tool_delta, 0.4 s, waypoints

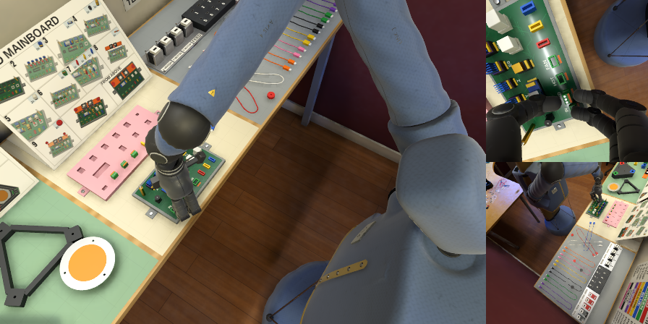R -142 850 401, -3 100 2, 54 3 -84, 16, tips 0 -20 158, 15 19 160, -15 17 159. Base. Camera 1618, 2 85 52, 100 -3 0

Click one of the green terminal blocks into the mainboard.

R500500485500500500499t500500500i500500500m500500500 B500500500
